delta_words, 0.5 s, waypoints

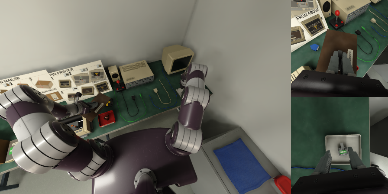R 372 806 583, 30 94 17, 48 0 -88, 50. L -370 679 356, 34 72 60, 88 -1 -48, 13. Base. Camera 1734, 0 85 52, 100 0 0

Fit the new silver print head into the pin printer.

R right 6 down 33 near 9 tipleft 1 open 6 L right 0 close 13 B500500500
